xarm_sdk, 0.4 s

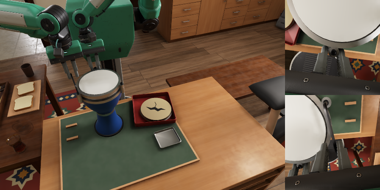R 466 -132 319, 0 0 -100, 18 -98 0, 17. L 387 -50 270, 34 3 -94, 7 -100 -1, 17. Base. Camera 1113 7 753, -72 14 -68, 23 97 -4
right.set_servo_cartesian([466.0, -131.5, 319.3, 179.9, 0.1, 10.6])
right.set_gripper_position(132)
left.set_servo_cartesian([386.6, -49.7, 270.4, -179.6, -19.9, 3.9])
left.set_gripper_position(135)
base.move(0.0, 0.0, 0.0)

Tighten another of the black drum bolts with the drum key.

right.set_servo_cartesian([485.9, -127.5, 318.8, 179.9, 0.1, 10.5])
left.set_servo_cartesian([385.9, -49.7, 269.7, -180.0, -19.9, 4.4])
left.set_gripper_position(1)
base.move(0.1, -0.1, 0.0)
